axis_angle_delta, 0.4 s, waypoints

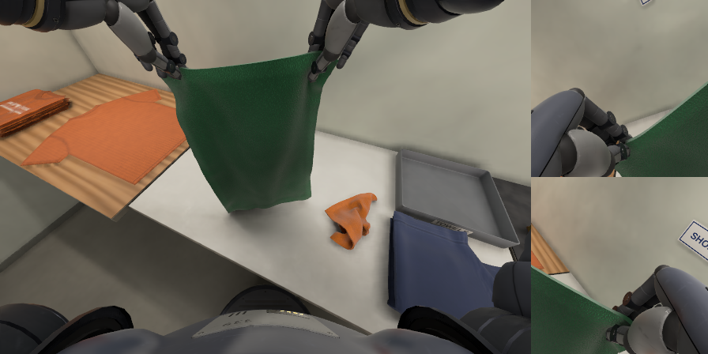R 428 -74 456, 34 21 -92, 92 14 37, 0, tips 14 40 125, 22 51 126, 5 51 127, -12 47 122, -28 49 110. L 424 139 455, 34 -21 -92, -92 14 -37, 0, tips 15 -47 123, 22 -57 127, 5 -48 122, -12 -47 121, -28 -49 109. Base. Head 0 52. Camera 126 0 567, 62 0 -78, 0 -100 0

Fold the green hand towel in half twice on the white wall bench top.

right position: 0.0 0.0 0.0; thumb: 0.6 4.0 -2.2; index: -0.3 -2.3 -1.1; middle: 0.0 -1.3 -0.8; ring: 0.0 0.0 0.0; little: 0.0 0.0 0.0
left position: 0.0 0.0 0.0; thumb: 0.5 -3.1 -1.8; index: -0.3 2.5 -1.2; middle: 0.0 0.3 -0.1; ring: 0.0 -0.1 0.1; little: 0.0 0.0 -0.1
base: 0.0 0.0 0.0
